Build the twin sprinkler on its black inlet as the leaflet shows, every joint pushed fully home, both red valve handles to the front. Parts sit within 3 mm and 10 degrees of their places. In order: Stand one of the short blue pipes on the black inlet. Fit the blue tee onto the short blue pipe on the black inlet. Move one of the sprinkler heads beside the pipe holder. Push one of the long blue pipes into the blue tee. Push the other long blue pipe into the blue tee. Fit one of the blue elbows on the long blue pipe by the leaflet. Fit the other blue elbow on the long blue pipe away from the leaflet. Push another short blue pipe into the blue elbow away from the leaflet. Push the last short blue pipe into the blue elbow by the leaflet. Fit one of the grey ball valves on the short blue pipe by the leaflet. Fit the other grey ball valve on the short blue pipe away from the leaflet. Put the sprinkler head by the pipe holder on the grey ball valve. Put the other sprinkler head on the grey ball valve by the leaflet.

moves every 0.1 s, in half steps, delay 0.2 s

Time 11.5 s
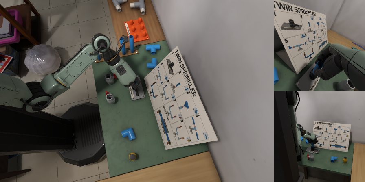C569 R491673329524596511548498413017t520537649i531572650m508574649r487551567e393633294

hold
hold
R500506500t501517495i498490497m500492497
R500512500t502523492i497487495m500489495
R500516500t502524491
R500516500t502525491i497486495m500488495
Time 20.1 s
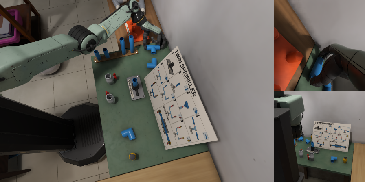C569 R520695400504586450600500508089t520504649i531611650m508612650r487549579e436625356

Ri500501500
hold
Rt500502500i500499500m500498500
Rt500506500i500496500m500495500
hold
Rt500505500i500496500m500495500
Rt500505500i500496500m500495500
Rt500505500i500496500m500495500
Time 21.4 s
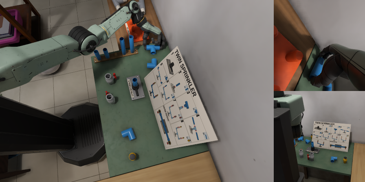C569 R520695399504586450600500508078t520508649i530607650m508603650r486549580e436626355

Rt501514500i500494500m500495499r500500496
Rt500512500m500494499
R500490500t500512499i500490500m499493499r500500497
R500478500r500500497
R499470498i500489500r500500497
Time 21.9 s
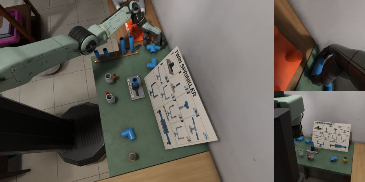C569 R520695399504586450600500508072t520513649i530607650m509601649r486549576e436626355

R499466498t501511500r500501497
R500464500r500501497
R500468500
R500482500t502511500r500501497
hold
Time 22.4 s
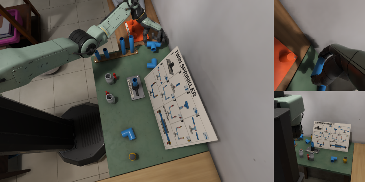C569 R520686399504587450600500508071t519513648i530606650m508599649r486550571e435629354

R502498499
Rm499496500r500501498
hold
hold
R495496489508506494500
R489492479516512487500
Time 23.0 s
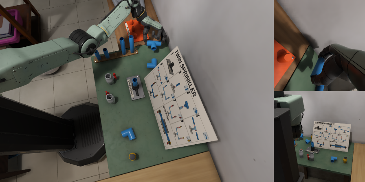C569 R520685399504586450600500508071t520513648i530606650m508599649r486551567e435629354

R487490471520514485500
R485486467522516482500
R483484464522518482500
R483484462524520481500
R483480459523520479500
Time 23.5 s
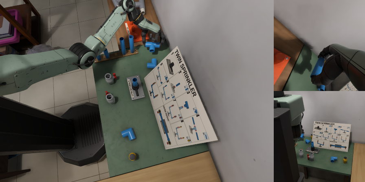C569 R518683394510592463599488496071t520513648i530606650m508599650r486551567e429643345

R483478459523520479500
R483478459524520481500
R483476459524520481500
R482474457523520479500
R482472457523520479500
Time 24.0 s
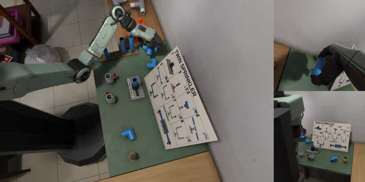C569 R514677384523596483593473474071t520513648i530606650m508599650r486551567e420657333

R482472457524520481500
R482470455524520481500
R481470454523520479500
R482468453521520480500
R482468453524520481500
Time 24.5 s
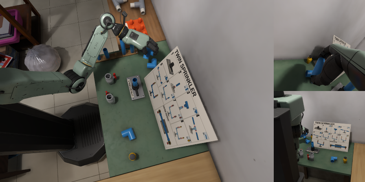C569 R509669372540592500579465450071t520513648i530606650m508599650r486551567e412666323

R482468453524520481500
R482470451523520479500
R479470450523520479500
R478472448523520479500
R478474448524520481500
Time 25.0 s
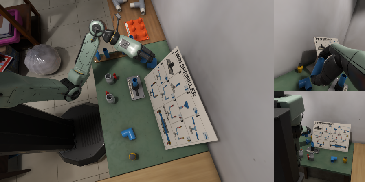C569 R505659359559580511560466428071t520513648i530606650m508599650r486551567e405671315

R477478447524520481500
R476482445523520479500
R473490444523518479500
R471500443523518479500
R471514443522520482500
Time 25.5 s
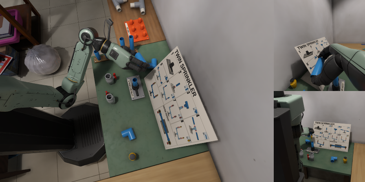C569 R499652345575564516539475412071t520513648i530606650m508599650r486551567e398675305

R472526449520518483500
R475536461515514486500
R483540475510508493500
R491530487505504497500
R497514495
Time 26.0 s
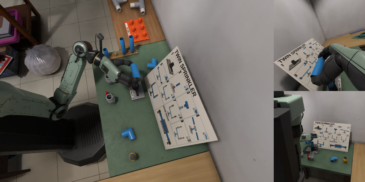C569 R491656330588546514521489403071t520513648i530606650m508599650r486551567e387678292

R500504500
hold
hold
hold
hold
R501502502
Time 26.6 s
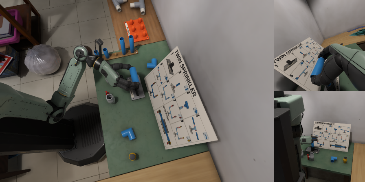C569 R490660329588545514520491402071t520513648i530606650m508599650r486551567e385679289

R501506502499500503500
R500508500t500511499
R500510500500500500500
R500512500
R500508500
hold
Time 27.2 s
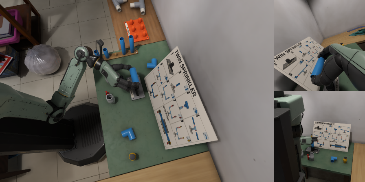C569 R490662329588546513520491402070t519513648i530606650m508599650r486551567e385679289

hold
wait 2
R500508500t502520499i500485500m500492499r500500501
R500516500t503532495i499479499m500486497
R500520500t503533495i499478499m499485497
R500518500t502534494i499476498m499483496
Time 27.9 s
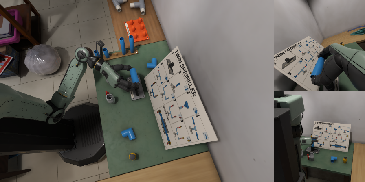C569 R490664329588546513520491402070t520514648i531606650m509599650r486551567e385679288

R500520500
R502524499
R502526499
R502526499
hold
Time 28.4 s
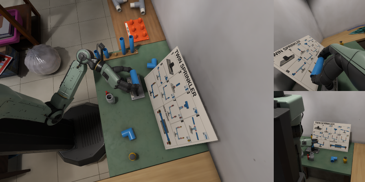C569 R490668329588545513520490402068t521515648i531606650m510599650r486551568e384679287

Rt500534494i498478499r500501499
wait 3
R502508499t500517498i499489500m498491498
R502500499t500499500i500499500m500499500
Ri500501500m500501500
R502500499
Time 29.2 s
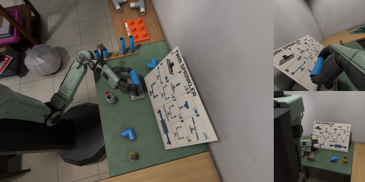C569 R490669329588545513520490402068t522516648i532607650m510599650r486552567e383679286

Rt500499500i500501500m500502500
hold
Rt500496500i500505500m500506500r500500501
Rt499489501i499507500m499510500r500498505
Rt498483500i499509500m498511500r500496508
Rt497481500i499508501m498510500r500497508
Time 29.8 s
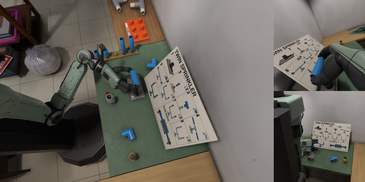C569 R490668329588546513520491402075t522512648i532610650m511602650r486552567e383679286

Rt498491500i500504501m499507500r500499506
Rt499499500i500502500m499504500r500500505
Ri500499500
Ri500505498
Ri500503498
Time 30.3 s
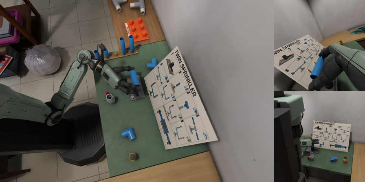C569 R490669329588546513520491402105t519493648i531619651m509616650r486549577e383679286

Ri500505498
Ri500500498
hold
R497498499t500503500i500505498m500498500
R479488498t500507500i500502499m500495500
R462478500t500510500i500497500m500491500
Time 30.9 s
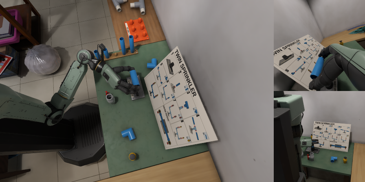C569 R490668329588546513520491402102t519495648i530616650m508617650r486549579e383679286

R462466513501500502500t500511500i500491500m500490500
R474458533500502504500t500511500i500490500m500489500
R500456561499502507500t500511500i500490500m500489500
R521456584500502509500t500511500i500489500m500489500
R532458594500502509500t500509500i501489500m500494500
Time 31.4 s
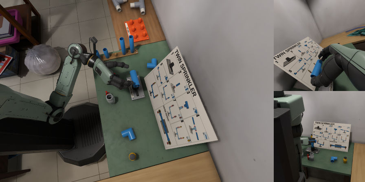C569 R483660334587547513519491402078t519510648i530610650m508603650r486549579e384679288

R538464595498502510500t500503500i501489500m500495500
R542470595499502512500t500502500i500495500m500496500
R546478593502502512500t500501500i500495500
R552488592502502512500i500499500m500499500
R557498590500504513500t501510499i499494500m500495499r500500498
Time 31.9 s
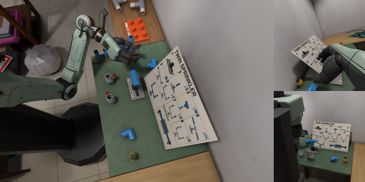C569 R493651360583556510517492402056t520519648i531596650m508593650r486549579e400672317

R561510579500504513500t500501500i500498500m500499500r500500501
R564518568502502512500t500504500i500497500m500497500r501500500
R567528556503502514500t499496501i501500500m500502501r500500501
R567538542503504514500m500502500
R567548526503506514500t500497500
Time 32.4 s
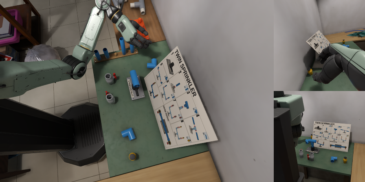C569 R509653382576565506513494401048t520524648i531591650m508589650r487549579e416656339

R571558506504506516500
R570564482505506518500
R561564457506506515500i499500500
R548558441505506513500
R535548437504504512500
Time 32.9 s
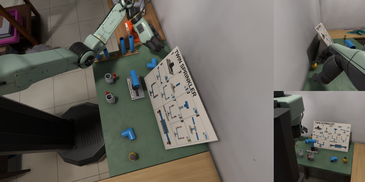C569 R528668384566575502506497400052t519521649i531591650m508592650r486549579e430641347

R524538442502504508500
R519532454501504506500
R514522470
R506510486
hold
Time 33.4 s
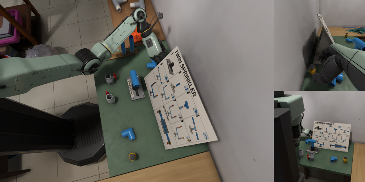C569 R536680369559581501502500400052t520521648i530591650m508592650r486549579e437643339

hold
hold
hold
R507510501t500503500i500497500m500497500
R516520501i500498500m500499500
R521526501t501513498i500494499m500494499r500500498
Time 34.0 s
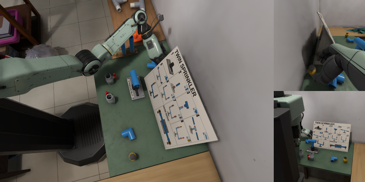C569 R536681368559581501502500400052t520521648i530591650m508592650r486549579e437644338

R521528501t500501500i500498500m500498500r500500501
R520528499t500506499i500496499m500496499r501500500
R518524500t499495501i500501501m500501501r500500501
R513520500
R512514501m500501501
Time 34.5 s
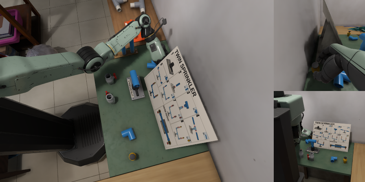C569 R541688368559581501502500400041t520527648i530587650m508587649r486549579e441639340

R504508500
hold
R500500500
hold
hold
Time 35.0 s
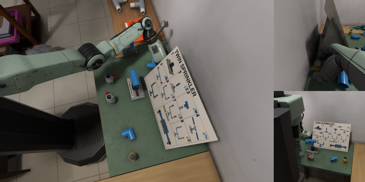C569 R544691368559581501502500400044t519524649i530588650m508588650r486549579e443636341

Rt500502500i500497500m500498500
Rt500505500i500494500m500495500
Ri500493500m500495500
Rt500504500i500493500m500495500
Rt500504500i500493500m500495500
